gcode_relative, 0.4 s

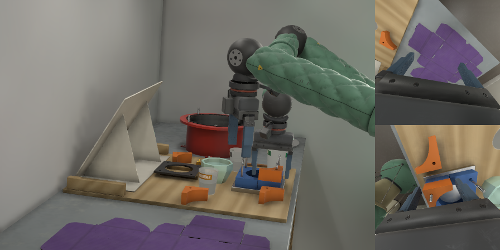R 632 -103 80, 0 0 -100, 92 -40 0, 85. L 824 198 233, 0 0 -100, 0 100 0, 110. Base. Camera 1236 1571 576, -20 -96 -21, -98 19 7

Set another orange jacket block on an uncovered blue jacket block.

T1 G91 G1 X2.7 Y25.2 Z33.0 A0.1 B-0.2 C-0.2 S78.3
T2 G91 G1 X-0.4 Y-0.5 Z0.4
